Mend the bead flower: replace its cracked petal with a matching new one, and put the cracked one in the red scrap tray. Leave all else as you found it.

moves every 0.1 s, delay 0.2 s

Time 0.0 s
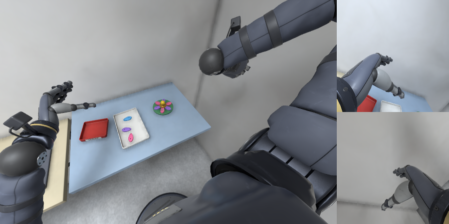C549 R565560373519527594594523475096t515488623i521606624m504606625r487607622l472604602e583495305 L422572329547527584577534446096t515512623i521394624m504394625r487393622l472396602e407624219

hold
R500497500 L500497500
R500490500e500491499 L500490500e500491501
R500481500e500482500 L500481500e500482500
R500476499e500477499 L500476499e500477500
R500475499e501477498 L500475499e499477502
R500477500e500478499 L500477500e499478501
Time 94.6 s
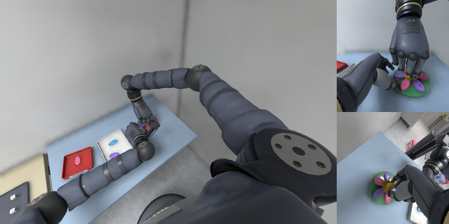C549 R469636353490599513562517423012t515528625i515566626m506544574r490540566l478539560e527565344 L459641342505575566585531458019t515477625i515429626m507457574r490460566l479461559e414611252

R499501500500536500500t502514497i502486496m500500497
R499500501500549500500t502514496m500500497r500500497l501500497
R499501501500555501500m500500497r500500497l501500497e531503503 Lt495506500
R499501501500557501500i502486496m500500497r500500497
R499501501500557500500m500500497r500500497l500500498e537498501
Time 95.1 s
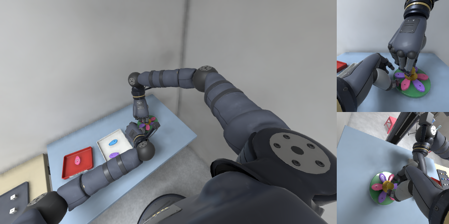C549 R468637353501598517496517402010t514529624i515564625m506544570r490540562l479539556e537567345 L459641342505575566585531458019t516477624i515429626m507457574r490460566l479461559e414611252

R499501501500557500500
R499501501500555500500t503513497m500500497r500501497l500501498
R499501501500553500500e530490498
R500501501500550500500m500500497
R500501501500546501500t503514496i502487496r499501499l500501499
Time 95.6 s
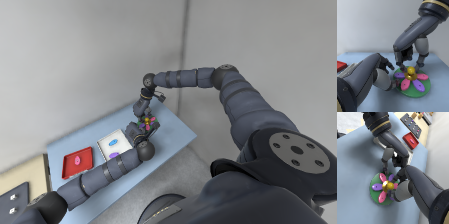C549 R468636353515598510418518445010t514529624i515564625m506544566r491540558l479540553e551566345 L459641342505575566585531458019t515477624i515429626m507457574r490460566l479461559e414611252

R500501501500543501500
R500501500500541500500
R500501500501540499500m500501499r500502499l500501499
R500501500501541499500
R500501500500544500500
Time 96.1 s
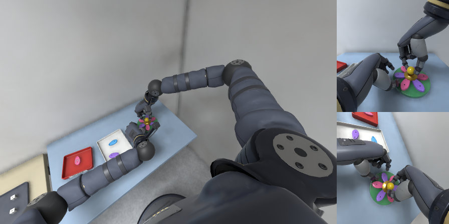C549 R468636353517598495404517523010t514529624i515564625m507544563r490541557l478541552e559561345 L459641342505575566585531458019t515477624i515429626m507457574r490460566l479461559e414611252

R501501500500547500500
R501502500501551499500
R500502500501555499500e474508503
R500501500500557499500 Lt496505501
R501501500500557499500t504514496
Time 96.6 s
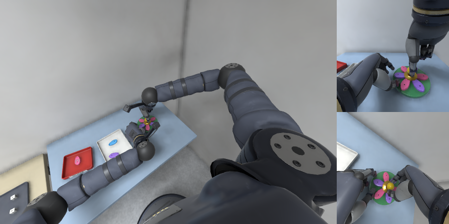C549 R468636353505598483466518593011t514529624i515564625m507545563r490543556l478542551e553565345 L459640342505575566585531458019t515477624i515429626m507457574r490460566l479461559e414611252

R501502499500557499500e467511499
R500501499500557499500
R500501499500557499500
R500502499500556499500 Lt496506500
R499502499500546499500e478511495
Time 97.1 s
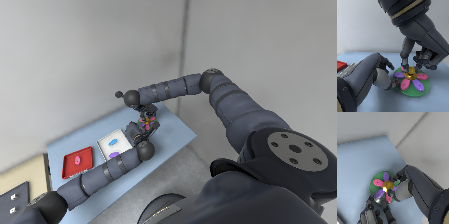C549 R469636353489598485556518581011t514529624i515564625m507545563r490543556l478542551e540570345 L459641342505575566585531458019t515477625i515429626m507457574r490460566l479461559e414611252

R499502499500533499500
R499501500500518499500e491499499
R499501500500507499500
hold
hold
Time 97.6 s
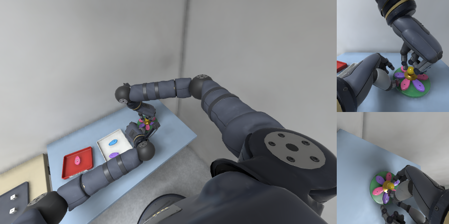C549 R469636353484599495593517531011t515529624i515564625m507545563r490543556l478542551e530574343 L459641342505575566585531458019t515477624i515429626m507457574r490460566l479461559e414611252

Rt502508498i501492498
R499502501499498500500t500501500i500499500
R499502502499489500500t500499500i500501500
R499501502500478500500t500497500i500502500
R499501501500462500500t500497500i500503500 Lt495506501
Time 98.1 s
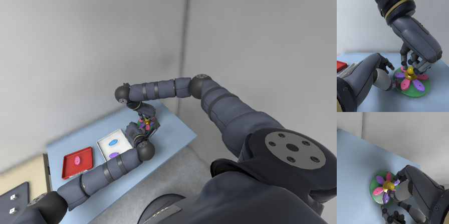C549 R469637353484598494593517533012t514528624i515565626m507545563r490543556l478542551e530574343 L459640342505575566585531458019t515477624i515429626m507457574r490460566l479461559e414611252

R499501501500450500500t500497500e520486505
R499500502500445500500
R498500502500444500500i500501500m500499505r500499502l500499501
R498500501500443500500m500499506r500498506l501498505e530488502
R498500500500443500500i500501500m500500506r500499504l500498504 L500504500
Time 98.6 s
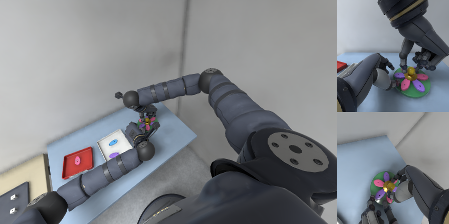C549 R468637353493598484539517590017t514525624i515569626m507545563r490543556l478542551e539569345 L459641342505575566585531458019t515477625i515429626m507457574r490460566l479461559e414611252

R499500500500443501500m500501504l501498504e531489499
R499500499499444501500m500501503r500498504l500499504
R499500499499447500500
R498500500500449501500m500500502l500500503e514488499 Lt496506500
R499500500500453501500r500500502
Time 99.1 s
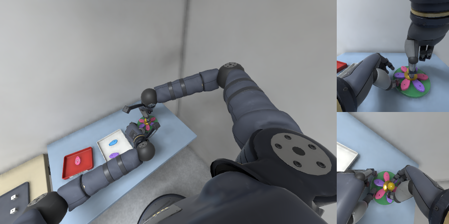C549 R468637353512598487434518573018t514524624i515570626m507545571r490540564l478539558e557563345 L459641342505575566585531458019t515477625i515429626m507457574r490460566l479461559e414611252

R499500500500457501500e504491500
R499500500500459500500m499499501r500501501
R499500500500460500500
R500500499500460500500m500499501 Lt496507500
R500501499500458500500m500500501e491517500
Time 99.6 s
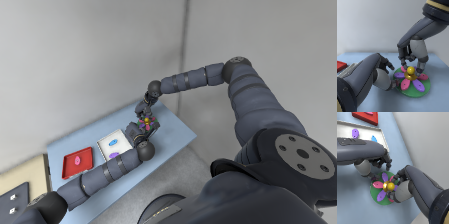C549 R468637353518598498402518509018t514524624i515570626m506544573r490540566l478539560e558559345 L459641342505575566585531458019t515477624i515429626m507457574r490460566l479461559e414611252

R501500499500453500500m500500501e485524500
R501501499500448500500
R501501499500444500500 Lt495506501
R501500499500443500500
R501500500500443500500e464500500
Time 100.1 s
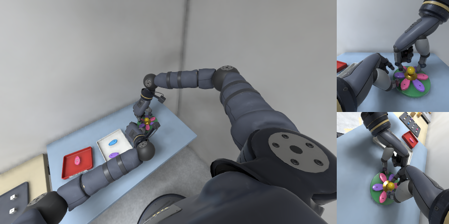C549 R468637353513598512429518432018t514524624i515570626m506544574r490540566l478539560e552567345 L459640342505575566585531458019t516477624i515429626m507457574r490460566l479461559e414611252

R501500500500443500500
R502500501500443500500
R502501501500446500500e471492498
R501500502501457500500
R501500502501470499500
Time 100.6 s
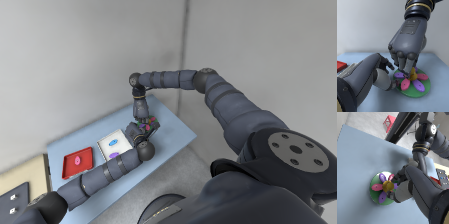C549 R468637352495599516525517405018t514524624i515570626m506544574r490540566l478539560e534569345 L459641342505575566585531458019t515477624i515429626m507457574r490460566l479461559e414611252

R501501501500484499500
hold
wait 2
Rt501504500i500494500
hold
Rt500504500i500494499
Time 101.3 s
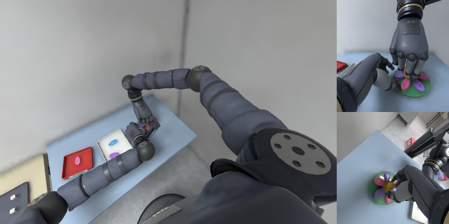C549 R469637353490599514558517421017t514524624i515570626m506544574r490540566l478539560e528566344 L459641342505575566585531458019t515477624i515429626m507457574r490460566l479461559e414611252

Rt500503500i500498499
Rt500502500i500495499
R500500500500502500500t501508498i502489497m500500498r500500498l501501498
R500500500500511500500t502514496i503483495m500500497r500500497e504498501
R499500500500522500500t502516495i503482494m500500497r500500497l501500497
R498500501500538500500m500500497r500500497l501500497
